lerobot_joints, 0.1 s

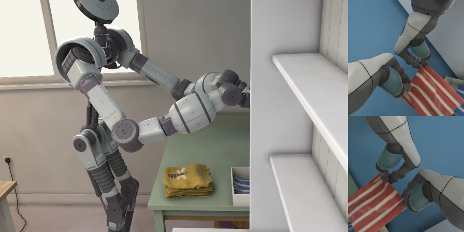R joints 60 34 -31 82 47 -48 -14, 930 -248 1104, 49 0 -87, 74 52 42, 0, tips 22 44 153, 30 63 154, 7 61 155. L joints 65 1 -47 76 0 -61 33, 908 -163 1104, 48 0 -87, -84 29 -46, 0, tips 20 -43 152, 29 -61 154, 7 -60 154. Torso joints 549. Base. Camera 907 -1690 1685, -26 90 -35, 96 26 -7
{"right_j1.pos": 59.7, "right_j2.pos": 33.6, "right_j3.pos": -31.3, "right_j4.pos": 82.2, "right_j5.pos": 46.6, "right_j6.pos": -47.9, "right_j7.pos": -14.5, "right_grip.pos": 0, "right_thumb_x.pos": 22.1, "right_thumb_y.pos": 43.8, "right_thumb_z.pos": 153.3, "right_index_x.pos": 30.4, "right_index_y.pos": 63.2, "right_index_z.pos": 154.5, "right_middle_x.pos": 7.0, "right_middle_y.pos": 61.2, "right_middle_z.pos": 154.7, "left_j1.pos": 65.5, "left_j2.pos": 1.3, "left_j3.pos": -47.2, "left_j4.pos": 76.3, "left_j5.pos": -0.1, "left_j6.pos": -60.9, "left_j7.pos": 32.9, "left_grip.pos": 0, "left_thumb_x.pos": 20.2, "left_thumb_y.pos": -43.2, "left_thumb_z.pos": 152.3, "left_index_x.pos": 29.1, "left_index_y.pos": -60.6, "left_index_z.pos": 154.2, "left_middle_x.pos": 7.2, "left_middle_y.pos": -60.5, "left_middle_z.pos": 153.5, "t1.pos": 549.3, "forward.pos": 0.0, "left.pos": 0.0, "turn_left.pos": 0.0}

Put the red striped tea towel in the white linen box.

{"right_j1.pos": 59.6, "right_j2.pos": 33.9, "right_j3.pos": -30.4, "right_j4.pos": 80.2, "right_j5.pos": 44.8, "right_j6.pos": -46.0, "right_j7.pos": -13.8, "right_grip.pos": 0, "right_thumb_x.pos": 25.0, "right_thumb_y.pos": 74.9, "right_thumb_z.pos": 140.6, "right_index_x.pos": 28.2, "right_index_y.pos": 43.8, "right_index_z.pos": 145.1, "right_middle_x.pos": 6.8, "right_middle_y.pos": 49.8, "right_middle_z.pos": 148.3, "left_j1.pos": 67.2, "left_j2.pos": -0.9, "left_j3.pos": -47.6, "left_j4.pos": 71.0, "left_j5.pos": 1.5, "left_j6.pos": -55.6, "left_j7.pos": 31.1, "left_grip.pos": 0, "left_thumb_x.pos": 24.7, "left_thumb_y.pos": -70.4, "left_thumb_z.pos": 141.3, "left_index_x.pos": 28.6, "left_index_y.pos": -40.3, "left_index_z.pos": 144.9, "left_middle_x.pos": 7.1, "left_middle_y.pos": -51.4, "left_middle_z.pos": 148.4, "t1.pos": 549.4, "forward.pos": 0.0, "left.pos": 0.0, "turn_left.pos": 0.0}
